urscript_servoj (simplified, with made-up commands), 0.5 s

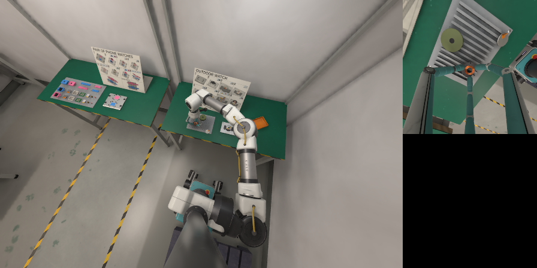R joints 103 -13 -115 55 -69 72 57, 547 232 792, 0 -1 -100, -99 -11 0, 30, tips 0 -22 199, 19 11 199, -19 11 198. Torso joints 266. Camera 128 20 1764, 34 13 -93, 35 -94 0
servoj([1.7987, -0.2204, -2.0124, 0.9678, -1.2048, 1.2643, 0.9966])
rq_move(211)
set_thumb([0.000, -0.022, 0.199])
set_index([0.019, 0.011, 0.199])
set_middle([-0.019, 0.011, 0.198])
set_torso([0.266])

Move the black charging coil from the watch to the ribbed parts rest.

servoj([1.7717, -0.2339, -2.0247, 0.9515, -1.2183, 1.2416, 0.9987])
rq_move(202)
set_thumb([0.000, -0.027, 0.200])
set_index([0.023, 0.013, 0.199])
set_middle([-0.023, 0.013, 0.199])
